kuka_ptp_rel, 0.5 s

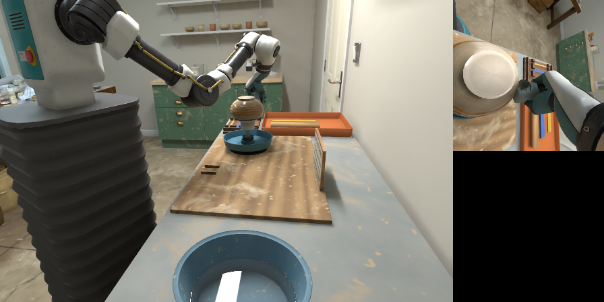R joints 43 17 79 40 -105 -81, 577 -304 171, 22 -24 -95, 16 97 -20, 0, tips 16 46 121, 22 58 125, 4 56 125, -13 51 122, -28 54 109. Torso joints 449. Base. Camera -405 -890 412, 73 58 -36, 60 -80 -5

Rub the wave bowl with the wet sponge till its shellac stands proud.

PTP_REL {A1 4.95, A2 2.00, A3 -18.36, A4 -1.88, A5 4.12, A6 2.12}
